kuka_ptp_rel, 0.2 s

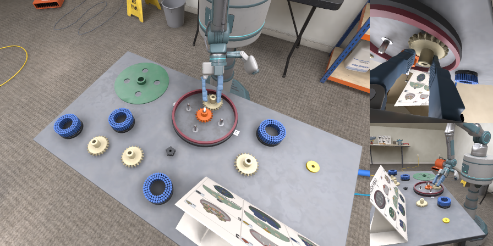R joints -16 62 130 -13 -54 -4, 498 184 51, 57 35 -74, -53 85 0, 37. Torso joints 292. Base. Camera 965 369 694, -41 -31 -86, -54 84 -5

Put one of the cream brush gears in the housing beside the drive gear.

PTP_REL {A1 -0.18, A2 -0.70, A3 0.61, A4 0.14, A5 0.07, A6 0.06}
